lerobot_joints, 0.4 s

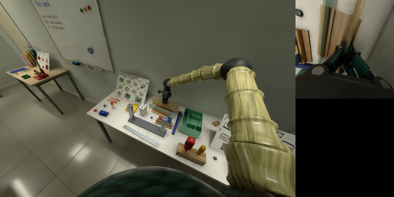R joints 106 33 39 81 115 52 -18, 856 -297 104, 1 0 -100, 78 -63 0, 6. Torso joints 720. Base. Camera 133 -12 826, 74 -10 -66, -14 -99 0
{"j1.pos": 106.3, "j2.pos": 32.7, "j3.pos": 38.6, "j4.pos": 80.9, "j5.pos": 115.0, "j6.pos": 52.0, "j7.pos": -17.6, "grip.pos": 5, "t1.pos": 720.1, "forward.pos": 0.0, "left.pos": 0.0, "turn_left.pos": 0.0}

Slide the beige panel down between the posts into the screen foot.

{"j1.pos": 108.7, "j2.pos": 33.3, "j3.pos": 39.0, "j4.pos": 82.2, "j5.pos": 115.4, "j6.pos": 53.9, "j7.pos": -17.4, "grip.pos": 0, "t1.pos": 720.1, "forward.pos": 0.0, "left.pos": 0.0, "turn_left.pos": 0.0}
